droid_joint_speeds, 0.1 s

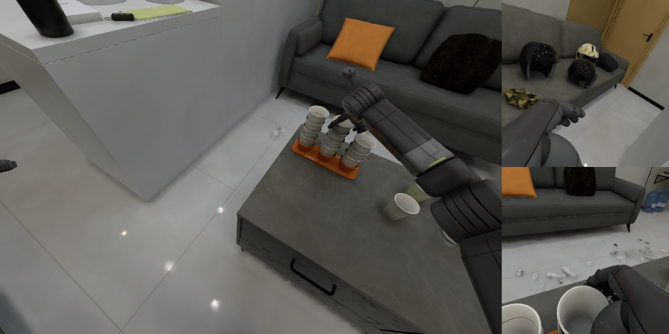R joints 101 41 -64 61 30 -77 109, 810 -450 635, 47 7 -88, 16 -99 0, 77, tips 15 1 125, 21 93 126, 4 93 125, -12 94 121, -28 94 107. L joints 8 145 35 144 -100 98 28, 500 321 824, 80 22 -56, 27 -96 0, 96, tips 15 12 123, 21 -106 124, 4 -106 125, -13 -107 122, -28 -104 102. Torso joints 19. Base. Camera 329 -15 1028, 61 -15 -78, -14 -99 8

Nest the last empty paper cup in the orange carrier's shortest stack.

[0.22, 0.10, -0.19, 0.09, 0.19, -0.10, -0.02, 0.19, 0.000, 0.000, 0.000, 0.000, 0.000, 0.000, 0.000, 0.000, 0.000, 0.000, 0.000, 0.000, 0.000, 0.000, 0.000, -0.02, 0.01, 0.00, 0.00, -0.01, 0.00, 0.02, 0.00, 0.000, 0.000, 0.000, 0.000, 0.000, 0.000, 0.000, 0.000, 0.000, 0.000, 0.000, 0.000, 0.000, 0.000, 0.000, 0.003, 0.000, 0.000, 0.00]
